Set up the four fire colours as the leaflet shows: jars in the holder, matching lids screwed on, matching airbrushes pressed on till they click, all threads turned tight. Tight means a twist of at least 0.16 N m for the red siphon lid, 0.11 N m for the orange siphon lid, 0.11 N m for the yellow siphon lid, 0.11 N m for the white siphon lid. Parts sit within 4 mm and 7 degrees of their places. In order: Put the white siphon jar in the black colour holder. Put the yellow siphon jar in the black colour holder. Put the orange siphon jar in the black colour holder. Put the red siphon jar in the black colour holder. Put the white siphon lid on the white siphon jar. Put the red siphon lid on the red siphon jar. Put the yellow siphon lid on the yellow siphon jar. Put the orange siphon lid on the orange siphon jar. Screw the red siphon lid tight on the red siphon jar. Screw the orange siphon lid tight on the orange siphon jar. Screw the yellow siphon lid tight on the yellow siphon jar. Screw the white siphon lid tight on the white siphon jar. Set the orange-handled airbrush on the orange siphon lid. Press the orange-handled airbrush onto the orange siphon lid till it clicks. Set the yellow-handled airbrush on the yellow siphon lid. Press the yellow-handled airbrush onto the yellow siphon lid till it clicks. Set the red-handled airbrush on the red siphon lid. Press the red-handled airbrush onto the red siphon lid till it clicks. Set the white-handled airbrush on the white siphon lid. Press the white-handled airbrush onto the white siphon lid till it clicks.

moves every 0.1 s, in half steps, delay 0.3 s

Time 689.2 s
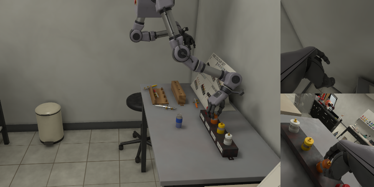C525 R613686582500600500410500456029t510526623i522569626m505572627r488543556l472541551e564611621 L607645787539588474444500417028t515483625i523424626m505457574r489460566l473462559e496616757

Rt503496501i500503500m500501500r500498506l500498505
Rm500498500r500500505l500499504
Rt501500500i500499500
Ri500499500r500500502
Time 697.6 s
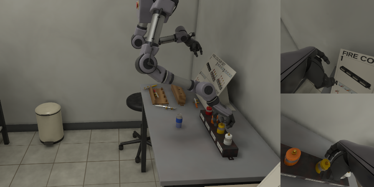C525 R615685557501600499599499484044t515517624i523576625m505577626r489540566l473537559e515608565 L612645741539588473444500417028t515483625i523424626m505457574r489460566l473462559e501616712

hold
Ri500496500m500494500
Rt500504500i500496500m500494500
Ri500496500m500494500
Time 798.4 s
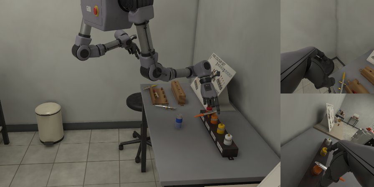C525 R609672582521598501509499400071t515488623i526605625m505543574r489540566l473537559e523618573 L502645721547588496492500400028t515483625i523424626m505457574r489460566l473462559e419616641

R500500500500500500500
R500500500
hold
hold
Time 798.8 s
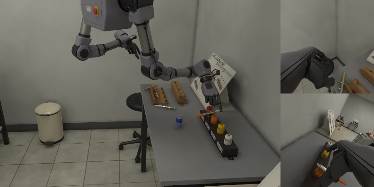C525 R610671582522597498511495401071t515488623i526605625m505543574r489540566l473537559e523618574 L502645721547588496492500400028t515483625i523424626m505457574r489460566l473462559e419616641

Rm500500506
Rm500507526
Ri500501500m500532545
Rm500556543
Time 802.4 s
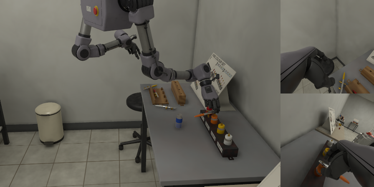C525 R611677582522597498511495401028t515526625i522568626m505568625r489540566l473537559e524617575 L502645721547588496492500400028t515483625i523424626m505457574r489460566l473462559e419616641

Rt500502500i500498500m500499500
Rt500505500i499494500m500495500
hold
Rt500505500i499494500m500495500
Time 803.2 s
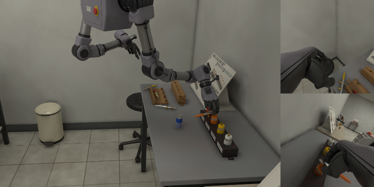C525 R610678582522597498511495401015t515532625i522561626m505562625r489540566l473537559e524617575 L502645721547588496492500400028t515483625i523424626m505457574r489460566l473462559e419616641

Rt500500499i500499499m500495500
Rt500507498i500494498m500498499
Rt502520493i499488496m500493496r500500498l500500498
Rt504532486i499483493m500488493r500500497
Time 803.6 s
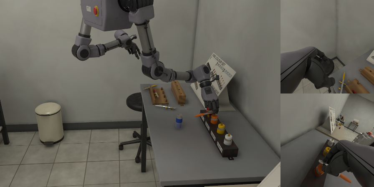C525 R610678582522597498511495401009t515533625i521557626m505557626r489540566l473537559e524617575 L502645721547588496492500400028t515483625i523424626m505457574r489460566l473462559e419616641

Rt504535484i498481492m500486492l500500497
Ri498480491m500485492r500500497
Rr500500497l500500498
Rt505534484l500500498
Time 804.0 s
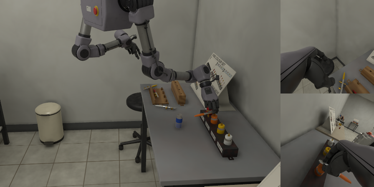C525 R610678582522597498511495401006t515535624i521556626m505557625r489540563l473537557e524617575 L502645721547588496492500400028t515483625i523424626m505457574r489460566l473462559e419616641

Rr500500497l500500498
hold
Rr500501497l500501498
hold
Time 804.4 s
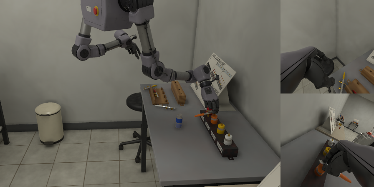C525 R611678582522597498511495401006t514536624i521556626m505557625r489540560l473537555e524617575 L502645721547588496492500400028t515483625i523424626m505457574r489460566l473462559e419616641

R497502501
Rt506533484r500501499l500501498
hold
hold
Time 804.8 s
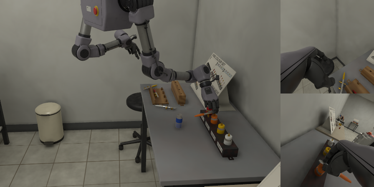C525 R611678582522597498511495401006t514536624i521556626m505557625r488541557l473538553e524617575 L502645721547588496492500400028t515483625i523424626m505457574r489460566l473462559e419616641

R500502500499500502500r500501499l500501499
R503502499501500507500
R504500500501500514500
R507502499503500520500
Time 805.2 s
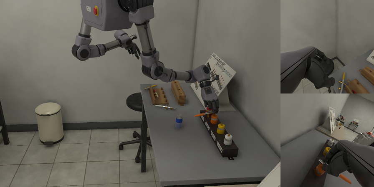C525 R610678582522598497511495401006t515536624i521556626m505556625r488542556l472539551e524617575 L502645721547588496492500400028t515483625i523424626m505457574r489460566l473462559e419616641

R512502499504500522500
R510502499502500522500
R509502500501498519500
R504506500502498513500
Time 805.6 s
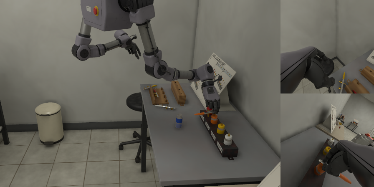C525 R612678582510600499511498401006t515536624i521556626m505556625r488543556l472540550e530616576 L502645721547588496492500400028t515483625i523424626m505457574r489460566l473462559e419616641

R502510501502500505500
R497512501
R496516503
R495520502
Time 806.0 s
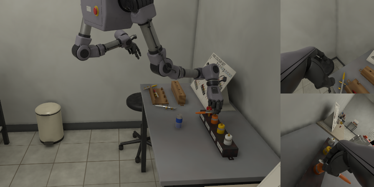C525 R613679582501600500512500401006t515536624i521556626m505556625r488543556l472540550e535614577 L502645721547588496492500400028t515483625i523424626m505457574r489460566l473462559e419616641

R495522502
hold
R495518502
R492508502
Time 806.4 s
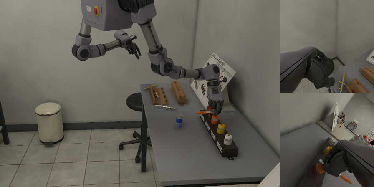C525 R613679582501600500512500401006t515536624i521556626m505556625r488543556l472540550e535614577 L502645721547588496492500400028t515483625i523424626m505457574r489460566l473462559e419616641

R492500502
R488498501501500494500
R487498500501500489500
R491498500500500491500
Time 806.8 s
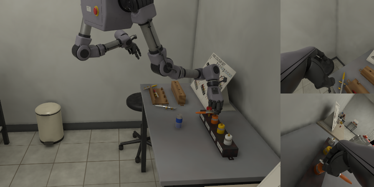C525 R613679582500600500512500401006t515536624i521556626m505556625r488543556l472540550e535614577 L502645721547588496492500400028t515483625i523424626m505457574r489460566l473462559e419616641

R497500501
hold
hold
Rt504533484
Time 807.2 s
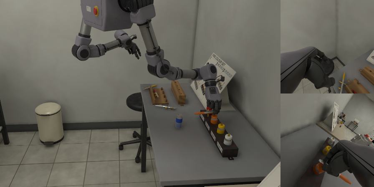C525 R611679582506600500512500401006t515536624i521556626m505556625r488543556l472540550e531615576 L502645721547588496492500400028t515483625i523424626m505457574r489460566l473462559e419616641

hold
hold
hold
hold
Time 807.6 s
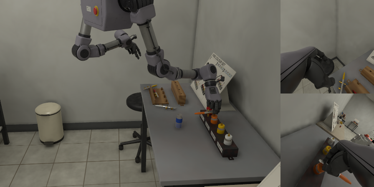C525 R611679582506600500512500401006t515536624i521556626m505556625r488543556l472540550e531615576 L502645721547588496492500400028t515483625i523424626m505457574r489460566l473462559e419616641

hold
hold
hold
hold
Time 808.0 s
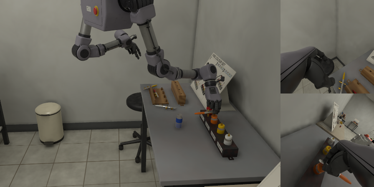C525 R611679582506600500512500401006t515536624i521556626m505556625r488543556l472540550e531615576 L502645721547588496492500400028t515483625i523424626m505457574r489460566l473462559e419616641

hold
hold
hold
hold
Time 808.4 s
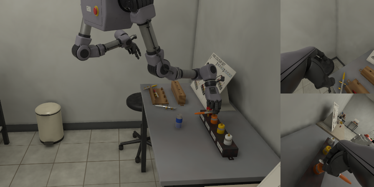C525 R611679582506600500512500401006t515536624i521556626m505556625r488543556l472540550e531615576 L502645721547588496492500400028t515483625i523424626m505457574r489460566l473462559e419616641

hold
hold
hold
hold
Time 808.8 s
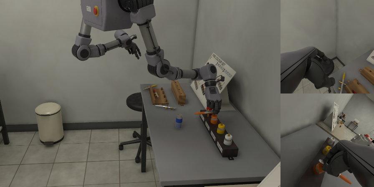C525 R611679582506600500512500401006t515536624i521556626m505556625r488543556l472540550e531615576 L502645721547588496492500400028t515483625i523424626m505457574r489460566l473462559e419616641

hold
hold
Rt502519493i499489496m500492496
Rt500502500i500499500m500499500
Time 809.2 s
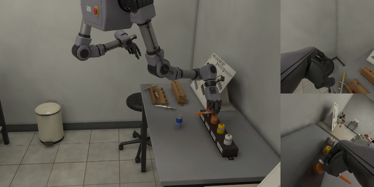C525 R611679582506600500512500401006t515536624i521556626m505556625r488543556l472540550e531615576 L502645721547588496492500400028t515483625i523424626m505457574r489460566l473462559e419616641

Rt500499500i500501500m500501500
hold
Rt500500499i500501499m500501499
Rm500501500
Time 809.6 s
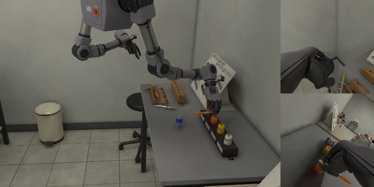C525 R611679582506600500512500401009t515533625i521558627m505557625r488543556l472540550e531615576 L502645721547588496492500400028t515483625i523424626m505457574r489460566l473462559e419616641

Rt500496500i500504500m500504500
Rt500493499i501509499m500508500r500498504l500499504
Rt500492500i501509500m500509500r500497506l500499505
Rt500496500m500505500r500498508l500499506
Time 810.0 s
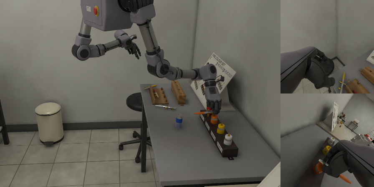C525 R611679582506600500512500401012t515532624i522560626m505559625r488543556l472540550e531615576 L502645721547588496492500400028t515483625i523424626m505457574r489460566l473462559e419616641

Ri500502500l500499505
Rr500500504
Rt500501500l500499502
Rl500499501
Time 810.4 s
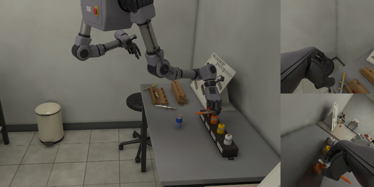C525 R611679582506600500512500401027t515525624i522568626m505567625r489540564l473539557e531615576 L502645721547588496492500400028t515483625i523424626m505457574r489460566l473462559e419616641

Rr500500501
Rl500500501
hold
hold
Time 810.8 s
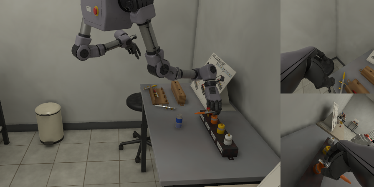C525 R611679582506600500512500401026t515526624i522568625m505567625r489540566l473537559e531615576 L502645721547588496492500400028t515483625i523424626m505457574r489460566l473462559e419616641

hold
hold
hold
hold
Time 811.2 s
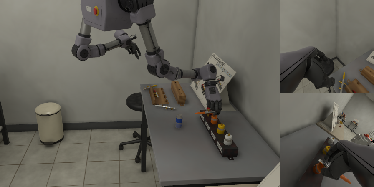C525 R611679582506600500512500401026t515526624i522568625m505567625r489540566l473538560e531615576 L502645721547588496492500400028t515483625i523424626m505457574r489460566l473462559e419616641

hold
hold
hold
hold
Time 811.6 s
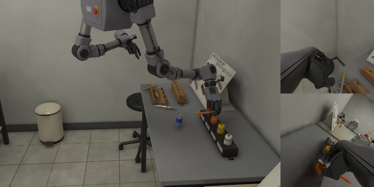C525 R611679582506600500512500401026t515526624i522568625m505567625r489540566l473538560e531615576 L502645721547588496492500400028t515483625i523424626m505457574r489460566l473462559e419616641

hold
hold
hold
hold
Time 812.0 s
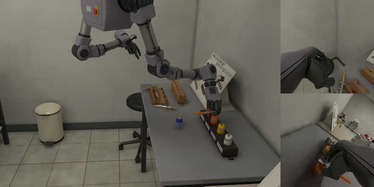C525 R611679582506600500512500401026t515526624i522568625m505567625r489540566l473538560e531615576 L502645721547588496492500400028t515483625i523424626m505457574r489460566l473462559e419616641

hold
hold
hold
hold
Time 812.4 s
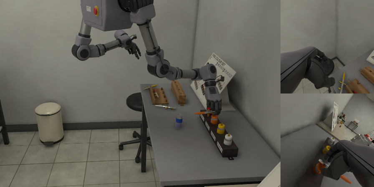C525 R611679582506600500512500401026t515526624i522568625m505567625r489540566l473538560e531615576 L502645721547588496492500400028t515483625i523424626m505457574r489460566l473462559e419616641

hold
hold
hold
hold
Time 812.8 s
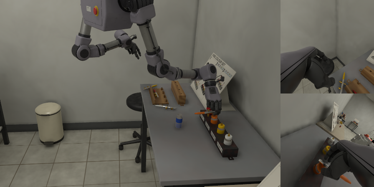C525 R611679582506600500512500401026t515526624i522568625m505567625r489540566l473538560e531615576 L502645721547588496492500400028t515483625i523424626m505457574r489460566l473462559e419616641

hold
hold
hold
hold
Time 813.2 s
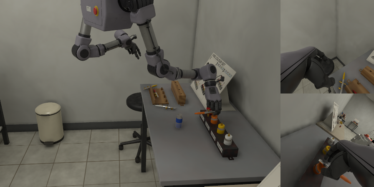C525 R611679582506600500512500401026t515526624i522568625m505567625r489540566l473538560e531615576 L502645721547588496492500400028t515483625i523424626m505457574r489460566l473462559e419616641

hold
hold
hold
hold
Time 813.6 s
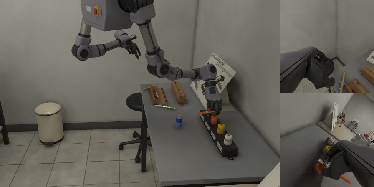C525 R611679582506600500512500401026t515526624i522568625m505567625r489540566l473538560e531615576 L502645721547588496492500400028t515483625i523424626m505457574r489460566l473462559e419616641

hold
hold
hold
hold
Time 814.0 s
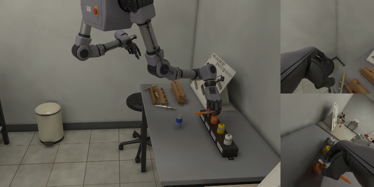C525 R611679582506600500512500401026t515526624i522568625m505567625r489540566l473538560e531615576 L502645721547588496492500400028t515483625i523424626m505457574r489460566l473462559e419616641

hold
hold
hold
hold
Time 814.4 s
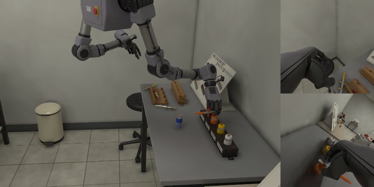C525 R611679582506600500512500401026t515526624i522568625m505567625r489540566l473538560e531615576 L502645721547588496492500400028t515483625i523424626m505457574r489460566l473462559e419616641

hold
hold
hold
hold
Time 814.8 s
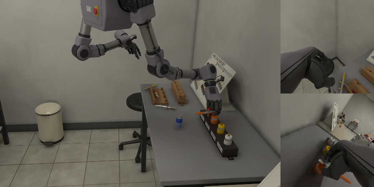C525 R611679582506600500512500401026t515526624i522568625m505567625r489540566l473538560e531615576 L502645721547588496492500400028t515483625i523424626m505457574r489460566l473462559e419616641

hold
hold
hold
hold
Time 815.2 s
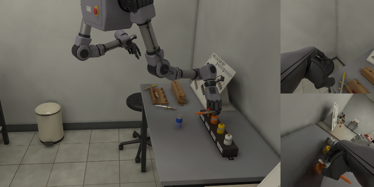C525 R611679582506600500512500401026t515526624i522568625m505567625r489540566l473538560e531615576 L502645721547588496492500400028t515483625i523424626m505457574r489460566l473462559e419616641

hold
hold
hold
hold
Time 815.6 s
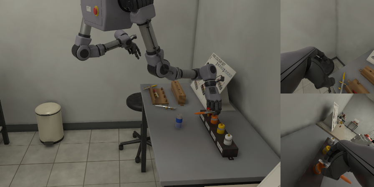C525 R611679582506600500512500401026t515526624i522568625m505567625r489540566l473538560e531615576 L502645721547588496492500400028t515483625i523424626m505457574r489460566l473462559e419616641

hold
hold
hold
hold
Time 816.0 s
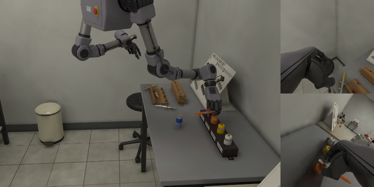C525 R611679582506600500512500401026t515526624i522568625m505567625r489540566l473538560e531615576 L502645721547588496492500400028t515483625i523424626m505457574r489460566l473462559e419616641

hold
hold
hold
hold
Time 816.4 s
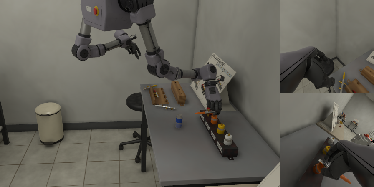C525 R611679582506600500512500401026t515526624i522568625m505567625r489540566l473538560e531615576 L502645721547588496492500400028t515483625i523424626m505457574r489460566l473462559e419616641

hold
hold
hold
R500482500
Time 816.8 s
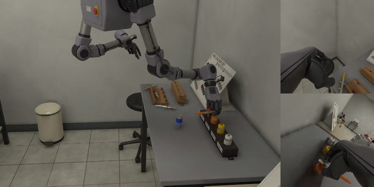C525 R611679582506600500512500401026t515526624i522568625m505567625r489540566l473538560e531615576 L502645721547588496492500400028t515483625i523424626m505457574r489460566l473462559e419616641

R500464500
R500454500
R498456499
R498472499
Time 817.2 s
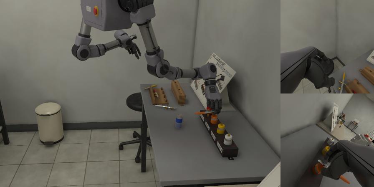C525 R611675582506600500512500401026t515526624i522568625m505567625r489540566l473538560e531616575 L502645721547588496492500400028t515483625i523424626m505457574r489460566l473462559e419616641

R500488500
hold
hold
hold
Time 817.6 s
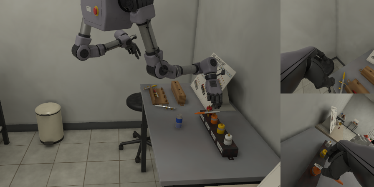C525 R611669582506600501512500401026t515526624i522568625m505567625r489540566l473538560e530616574 L502645721547588496492500400028t515483625i523424626m505457574r489460566l473462559e419616641

hold
hold
B501504505
B502512516
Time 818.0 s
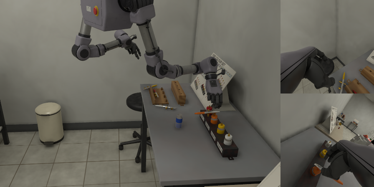C525 R611669582506600500512500401026t515526624i522568625m505567625r489540566l473538560e530616575 L502645721547588496492500400028t515483625i523424626m505457574r489460566l473462559e419616641

R498502504 B504522530
B505532545
B505540557
B505547566
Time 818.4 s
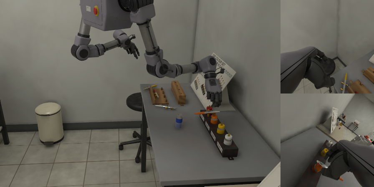C525 R610669591506600501516500401026t515526624i522568625m505567625r489540566l473538560e529616581 L495646726547588498496500400028t515483625i523424626m505457574r489460566l473462559e416616643

B506552573
B507555577
B506553575
B506552573
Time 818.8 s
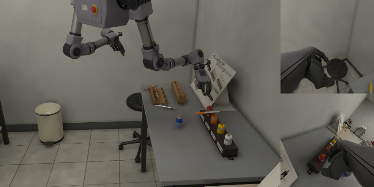C525 R600669635505600502534500406026t515526624i522568625m505567625r489540566l473538560e523616610 L462645746547588507514500401028t515483625i523424626m505457574r489460566l473462559e399616650

B505548568
B505541558
B504532546
B503523533
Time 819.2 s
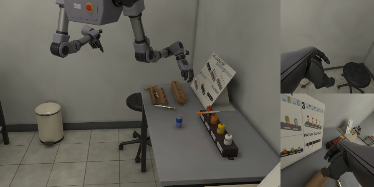C525 R578669683505600503553500415026t515526624i522568625m505567625r489540566l473538560e509616641 L420645761544588517535500406028t515483625i523424626m505457574r489460566l473462559e380616654

B502514519
hold
hold
hold
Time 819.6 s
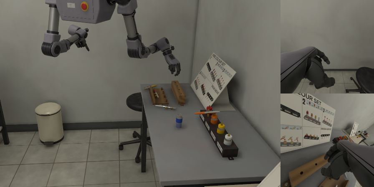C525 R564669703505600503562500422026t515526624i522568625m505567625r489540566l473538560e499616655 L399645765542588521545500411028t515483625i523424626m505457574r489460566l473462559e370616654

hold
hold
hold
hold
